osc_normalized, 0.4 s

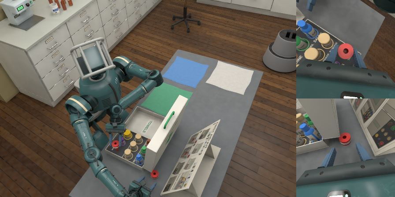R 590 -295 38, -5 84 -54, 100 5 -1, 62. L 316 -230 99, 30 -57 -77, -89 -45 -1, 43. Base. Camera 991 -715 1343, -42 52 -74, 82 56 -8

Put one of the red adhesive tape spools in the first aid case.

[0.000, 0.000, 0.000, 0.000, 0.000, 0.000, -0.13, 0.001, -0.001, -0.108, 0.000, 0.000, 0.000, 0.30, 0.000, 0.000, 0.000]
